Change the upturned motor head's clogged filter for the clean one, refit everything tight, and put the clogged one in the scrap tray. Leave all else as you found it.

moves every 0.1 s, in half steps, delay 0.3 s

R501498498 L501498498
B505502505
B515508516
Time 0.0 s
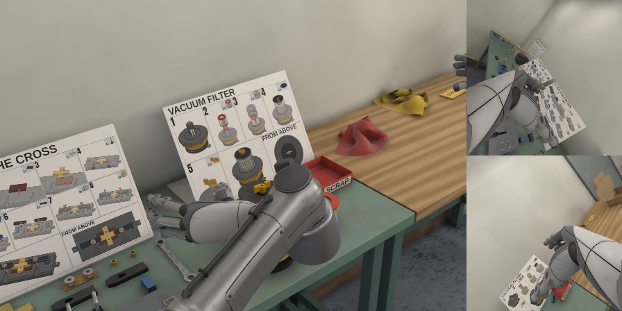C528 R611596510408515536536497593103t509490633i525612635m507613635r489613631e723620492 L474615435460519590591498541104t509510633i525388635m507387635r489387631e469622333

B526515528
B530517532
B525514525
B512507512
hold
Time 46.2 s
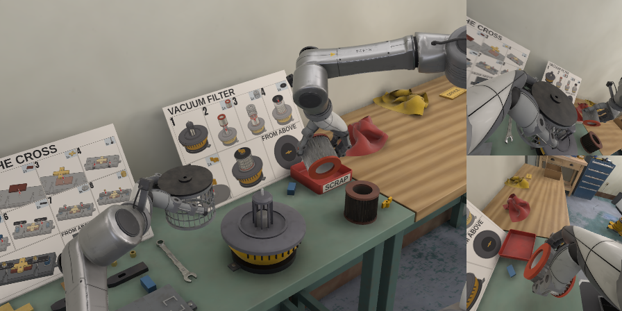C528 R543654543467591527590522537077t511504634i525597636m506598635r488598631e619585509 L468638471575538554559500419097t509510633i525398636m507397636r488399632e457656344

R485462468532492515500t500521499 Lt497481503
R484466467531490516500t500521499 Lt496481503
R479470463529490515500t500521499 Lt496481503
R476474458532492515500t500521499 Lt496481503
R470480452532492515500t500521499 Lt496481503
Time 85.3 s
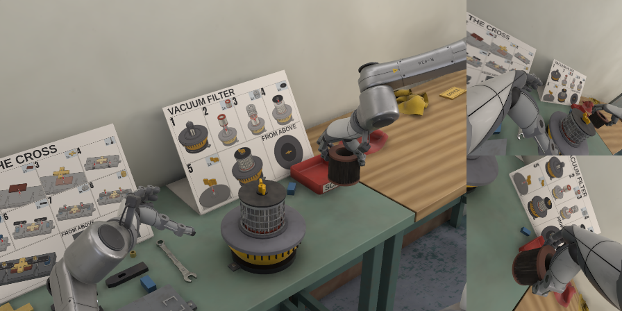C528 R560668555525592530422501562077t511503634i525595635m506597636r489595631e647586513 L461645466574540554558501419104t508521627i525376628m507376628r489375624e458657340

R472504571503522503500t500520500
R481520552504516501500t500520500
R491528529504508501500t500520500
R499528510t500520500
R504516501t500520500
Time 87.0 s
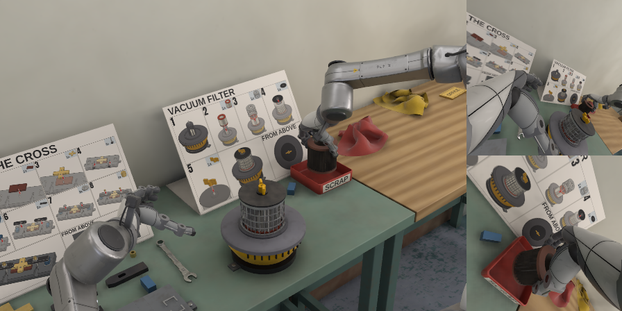C528 R551677577532591525437500578077t511503634i525595635m506597636r489595631e628598517 L461645466574540554558501419104t508521627i525376628m507376628r489375624e458657340

R504512498t500505500i500497500m500498500r500499500
Rt500499500i500501500m500501500r500501500
hold
Ri500501500m500501500r500501500
Rt500500501i500501500m500501500r500502500
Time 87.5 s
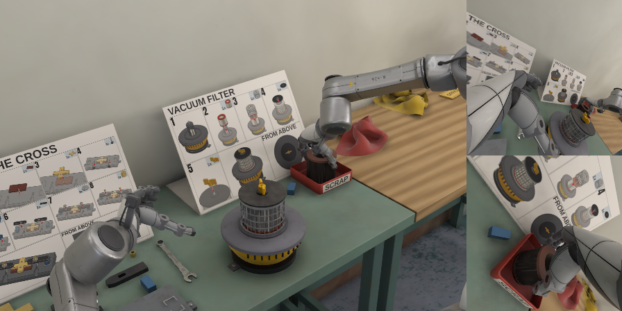C528 R551684577531592525438500578078t511502634i525595635m506597635r489595631e627601518 L461645466574540554558501419104t508521627i525376628m507376628r489375624e458657340

Rt500498500i500503500m500503500r500504500
Rt499494500i500508500m500506500r500509500
Rt499492499i500511500m500509500r500511500
Rt499494500m500508500r500510500
Ri500505500r500505500
hold
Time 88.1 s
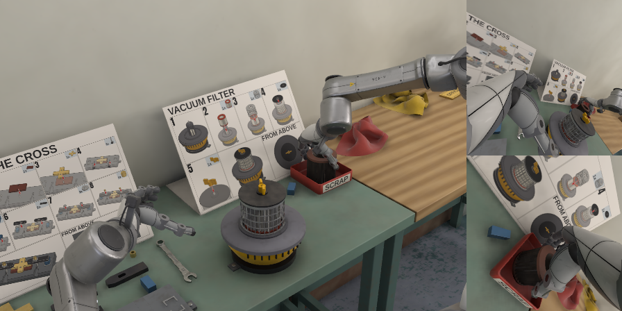C528 R551684577531592525438500578094t509495634i525605635m507605636r489605632e627601518 L461645466574540554558501419104t508521627i525376628m507376628r489375624e458657340

Rt500501500
hold
hold
hold
R501480498t500497499i500503499m500504499r500504499
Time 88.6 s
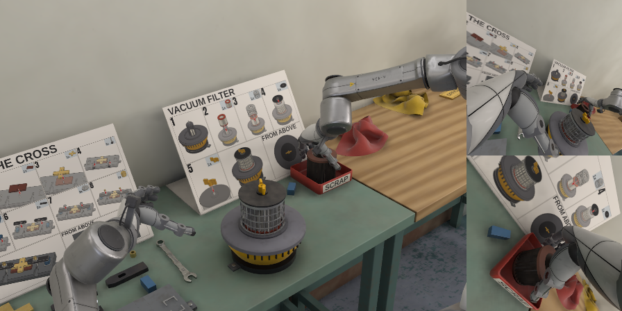C528 R551684577531592525438500578100t509493634i525610635m507609636r489610632e627601518 L461645466574540554558501419104t508521627i525376628m507376628r489375624e458657340

R503458497t499493497i500506497m500507497r500507498
R505434497t499492496i500508496m500508496r500508497
R508418491m500506498
R517412478
R527414466m500501500r500501499
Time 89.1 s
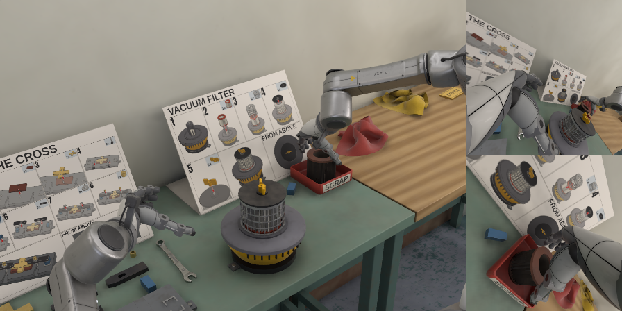C528 R551674576531592525438500578103t508486630i525617632m507617632r489618629e629597517 L461645466574540554558501419104t508521627i525376628m507376628r489375624e458657340

R537424455
R542432446
R540444448e537460479
R535454454
R527464466
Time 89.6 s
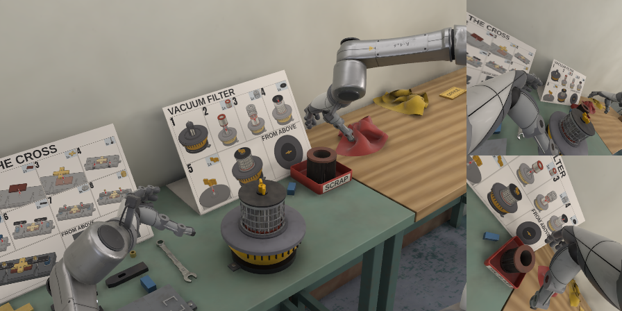C528 R558655567530592526437499578103t508484629i525619631m507619632r489619628e641584512 L461645466574540554558501419104t508521627i525376628m507376628r489375624e458657340

R521474476
R512488486
R504496495
hold
hold
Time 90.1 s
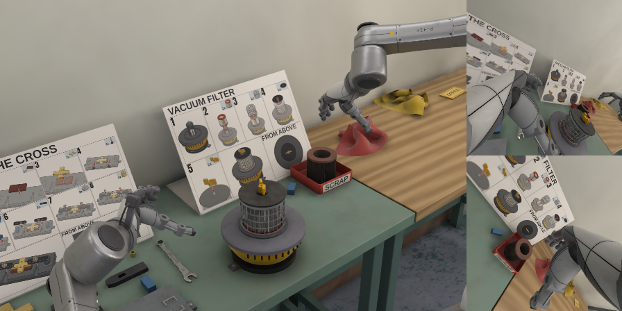C528 R564647559531592525437500578103t508484629i525619631m507619632r489619628e648578508 L461645466574540554558501419104t508521627i525376628m507376628r489375624e458657340

hold
hold
hold
hold
hold
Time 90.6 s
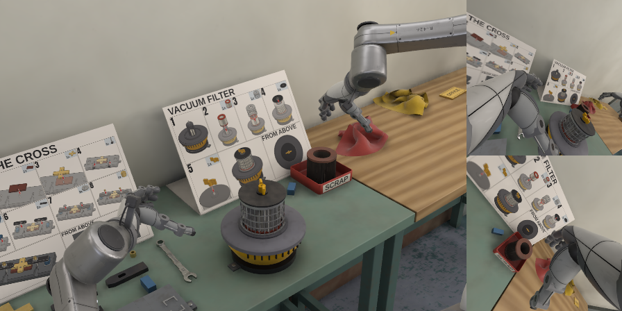C528 R564647559531592525438500578103t508484629i525619631m507619632r489619628e648578508 L461645466574540554558501419104t508521627i525376628m507376628r489375624e458657340

hold
hold
hold
hold
hold
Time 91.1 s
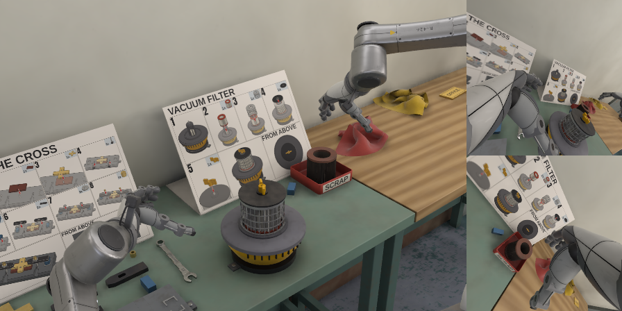C528 R564647559531592525438500578103t508484629i525619631m507619632r489619628e648578508 L461645466574540554558501419104t508521627i525376628m507376628r489375624e458657340

done
